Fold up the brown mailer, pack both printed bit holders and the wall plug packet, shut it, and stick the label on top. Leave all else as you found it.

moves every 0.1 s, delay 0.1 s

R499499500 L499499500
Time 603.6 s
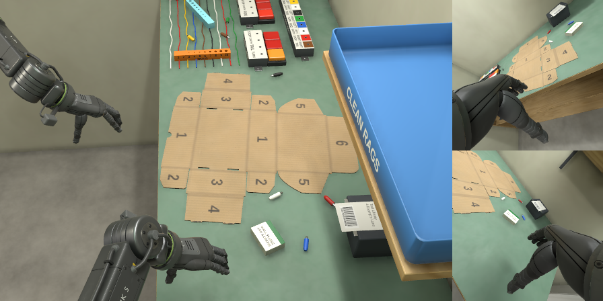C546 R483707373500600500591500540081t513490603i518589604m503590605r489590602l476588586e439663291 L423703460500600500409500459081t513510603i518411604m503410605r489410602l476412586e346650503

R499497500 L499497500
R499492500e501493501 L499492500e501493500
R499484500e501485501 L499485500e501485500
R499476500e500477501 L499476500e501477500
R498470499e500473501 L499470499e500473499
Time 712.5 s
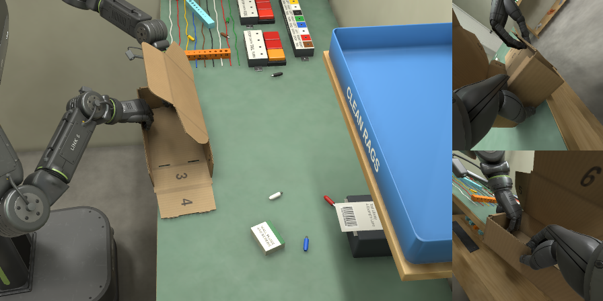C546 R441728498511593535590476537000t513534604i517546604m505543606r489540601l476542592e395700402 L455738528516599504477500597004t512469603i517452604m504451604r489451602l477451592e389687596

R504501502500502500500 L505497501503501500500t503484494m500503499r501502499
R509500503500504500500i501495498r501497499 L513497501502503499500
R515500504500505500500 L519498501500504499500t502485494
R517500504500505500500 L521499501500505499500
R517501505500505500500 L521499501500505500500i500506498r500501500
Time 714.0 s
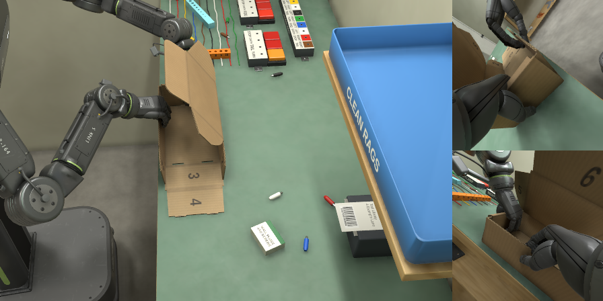C546 R453728502515593533593476526000t513534604i518546604m505543605r490540602l476542592e400702410 L470738529517598505488497599005t512469604i517452604m503451604r490451602l477451592e399685586

R504501500
R504501500t497515495
hold
hold
Lt501485495r500501500l501501500
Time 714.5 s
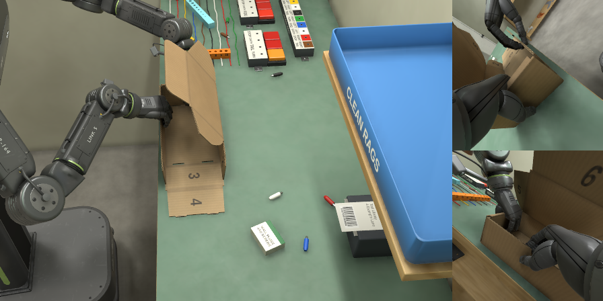C546 R454728502515593533593476526000t513533604i518546604m505542605r490540602l476542592e400702410 L470738529517598505488497599005t512469604i517452604m503451604r490451601l477451592e399685586

hold
Rt497516493i500495498 L499506501500500500500t501483493
Rt497517492i500494498m499492495 L499507501499500500500t501482493i500506498
R501502500t497518492 L499508501497499500500t501482492
L500510501496499500500
R502503500m501494497 L500511502495499499500
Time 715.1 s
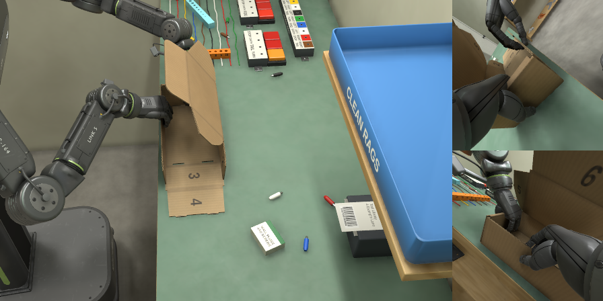C546 R454728502515593533593476526000t513534604i518546604m503542605r490540602l476542592e400702410 L470738529517599503487499599005t512469604i517453604m503452604r489451602l477451592e399686586

L500512502495499499500t503482493r500502499l500501499
L500513503495499499500
L500514503495499500500
Rt497517493m500492496 L500515503495500499500
L500515503495500499500
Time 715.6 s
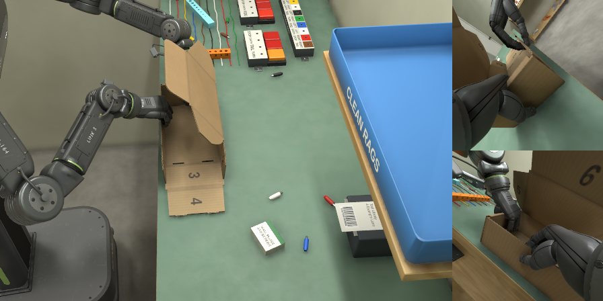C546 R454728502515593533593475526000t513534604i518546604m504543606r490540602l476542592e400702410 L470738529518598498485504599005t512471604i517454603m504452604r489452601l477451592e397687586

Lt503480492
Rm501493496r501496498
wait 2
L500517503t504474488i500507497m500503498
L500518504t504473487i500508496
L499520504
L499521504t504473487i499508497m500503499r500502500
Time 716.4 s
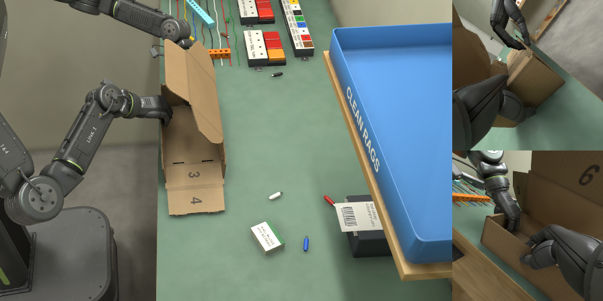C546 R454727502515593533593475526000t514535604i518546604m502543605r490541602l476542592e400702410 L470738529518598498485505599004t512470604i518454603m503453603r489452601l477451592e397687586

Rt496515493r500497498 Le496506499
hold
L500521504r501503499
hold
hold
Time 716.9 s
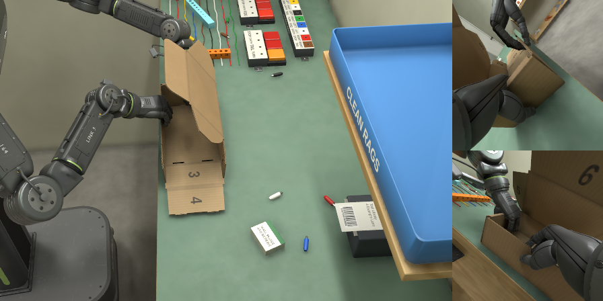C546 R454727502515593534593475526000t513535604i518547605m502543606r489541602l476542592e400702410 L470739529518598498485505599004t511470604i517454603m503453603r490452602l477451592e398686587

hold
R503503500t497508497i499496498m501496498r501498499 L500519504499501500500t504476490i500506498m500502499r500502499
Rt500500501i500499500m500499500r500499500 L500517503500501500500t504479491i500504498
R503502500t500499500i500501500m500501500r500501500l500501500 L500515503501501500500t503481493i500504499m500501500
R502501499t500499500i500502500m500502500r500502500l500502500 L500513503502501500500t503482493i500503499r500501500
R501500500t499499499i500503500m500503500r500503500l500503500 L499511502503501500500t503484494i500503500m500501500
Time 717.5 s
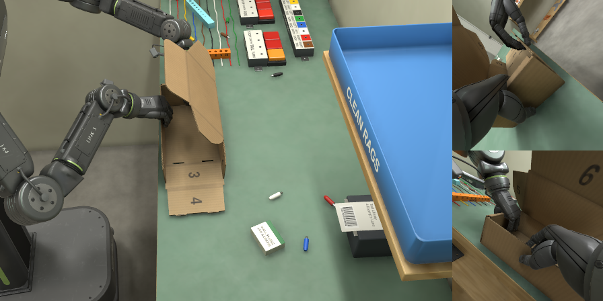C546 R454728502515593533593475526000t514533605i518548605m502544606r489542602l476542592e400702410 L470738529517599500485503599005t512470604i517454603m503452604r490452602l477451592e398686587

R501497499t499498499i500503500m500503500r500503500l500504500 L499509502503501500500i500503500
R499488497t499491499i500508500m500511499r500512500l500511500 L499507501504500500500t502485495i500503500
R497478496t499489500l500513500 L499506501504500500500t502486495i500502499m500501499
R496473507499497498500t499492501i500504501m501508500r500510500
R496474524499495495500t500497501l501505500 L499506502
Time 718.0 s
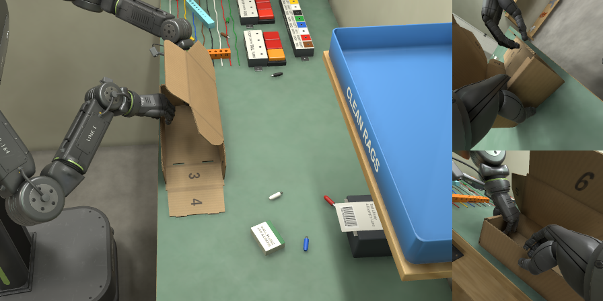C546 R454723500515593533593476526019t513524604i518555605m502554605r489553602l476555592e401701409 L470738529517598505486497599005t512470604i517453603m503451604r490451602l477451591e399684587

R497479542498492493500 L499505502l500501500
R497484552498491491500t500501500e520508541 Li500502500
R498487556498490491500e520507545 Lt502487496
R498489554499491491500e518505543
R499492539499494493500
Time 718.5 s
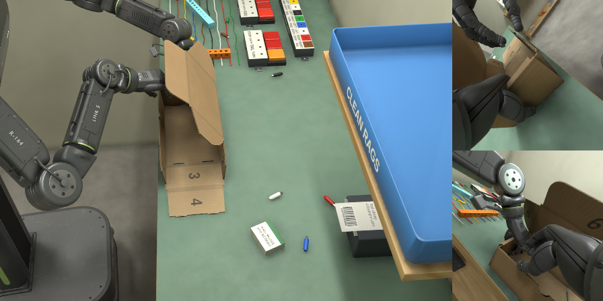C546 R453715519521592533586467538020t513523605i518555606m503556606r489556602l477558592e409704426 L470738529517598505486497599005t512470604i517453603m503451604r490451602l477451592e399684587

R499496520500497496500i499500500
hold
hold
hold
hold
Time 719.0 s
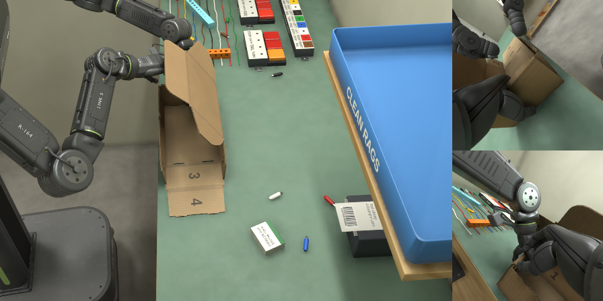C546 R452713526525591533583463541020t513523604i517555606m503556606r489556602l477558592e410704430 L470738529517598506486497599005t512470604i517452603m503451604r490451602l477451592e399684587

hold
R500501500
R501501501
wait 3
Ri500501500
Rt512505500i501511501m500504501r500501501
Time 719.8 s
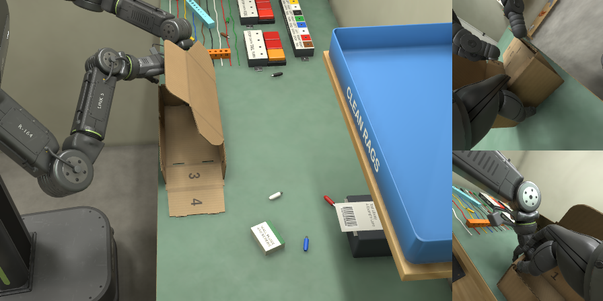C546 R452714526524591533583463541020t513523604i517556606m503556606r489556602l477558592e410704430 L470738529517598505486497599005t512469604i517452603m503451604r490451602l477451592e399684587

Rt532519493i502532498m500523504r500511503l499504500 Lm501501500
Rt542535481i504551487m500550497r498532501l496513499
Rt532547468i504549480m500562483r497554487l491531491
Rt505550462i503535478m501545481r497551479l491538483
Rt491534473i504524482r498534480l494531482
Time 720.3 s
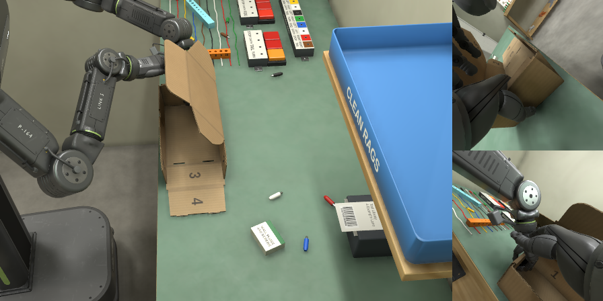C546 R452714526524591533584463541028t560569575i516602597m503618596r486606595l469585585e410704430 L470738530516599505486498599005t512469604i517452604m504451604r490451602l477451592e399685587

Rt492515488i503513490m501509492r499509494l499512492
Rt496500501i499494505m500499501r500500501l500504497
Rt498488508i493468520m499470514r501481512l500494505
Rt490477511i494442521m500427505r503440509l504467512
Rt480466507i497436514m501420475r505421480l511438496
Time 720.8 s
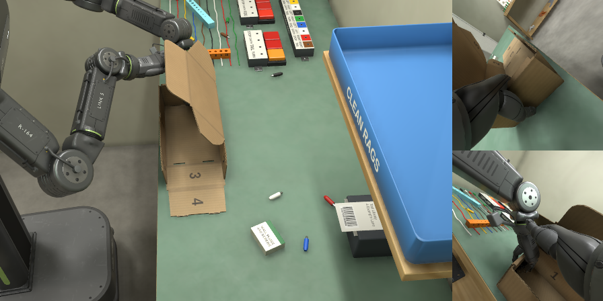C546 R452713526525591534583462541005t546575571i513593602m503593605r487596599l468591582e410704430 L470738530517598505486497599005t512469604i517452603m504451604r490451602l477451592e399685587

Rt473463497i501452504m502444461r505438459l512442474
Rt479473495r503473460l505465466
Rt487487495l504491475
Rt494494498i500496499m500499494r500500494l503499492
R500501500t498498499i500496499r500500497l501500496
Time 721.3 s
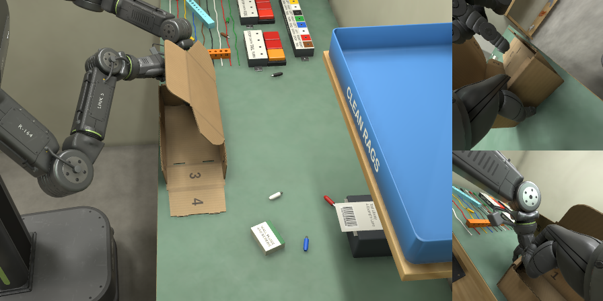C546 R452714526524591533583463541000t519539569i514544606m505537565r492534557l480532553e410704430 L470738530517598505486497599005t512469604i517452603m504451604r490451602l477451592e399684587

R500504500t499499499m500500497l501500498 Lt501487495l501501500
R501509500t499499499i500498499
R501512500
R501513500
R501511500i500499500
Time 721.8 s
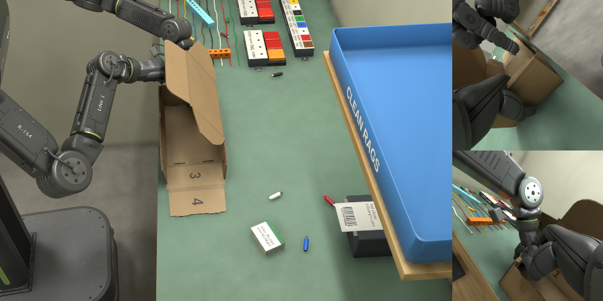C546 R453717527524591533583463541000t518537568i514540604m505537562r491534555l481532551e409705430 L470738530517598505486497599005t512469604i517452603m504451604r490451602l478451592e399684587

R500508500i500500501
R500506500
R500505500
R500506500
R500507500
